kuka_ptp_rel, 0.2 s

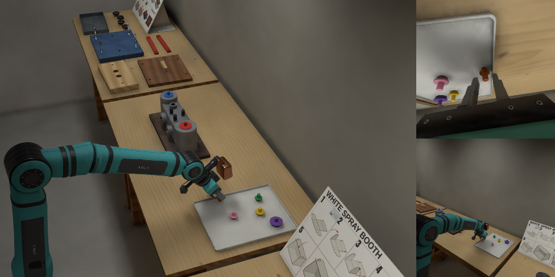R joints -1 3 111 0 32 0, 782 15 861, 56 1 -83, -2 100 0, 30. Camera 108 -1276 2167, 35 73 -58, 90 -44 0

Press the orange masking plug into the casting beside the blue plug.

PTP_REL {A1 0.00, A2 0.03, A3 0.05, A4 0.00, A5 -0.08, A6 0.00}
